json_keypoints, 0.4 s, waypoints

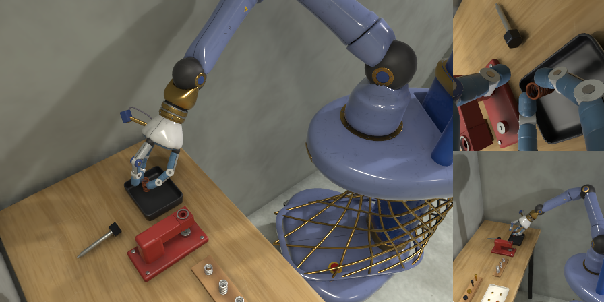R 645 144 83, 48 52 -71, -47 -53 -71, 24, tips 0 -28 147, 15 7 148, -15 7 148. Camera 526 709 771, -8 -67 -74, -99 12 0
{"arm": {"points": [586.8, 82.4, 167.4, 655.2, 156.1, 98.4, 634.4, 132.6, 66.9], "thumb": [0.0, -28.0, 146.7], "index": [14.7, 6.8, 147.9], "middle": [-14.8, 7.3, 148.1]}}

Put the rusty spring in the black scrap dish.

{"arm": {"points": [587.0, 82.2, 136.7, 652.0, 151.9, 62.3, 638.2, 136.3, 41.4], "thumb": [0.0, -28.4, 146.7], "index": [9.8, 5.7, 146.1], "middle": [-9.6, 6.4, 147.0]}}
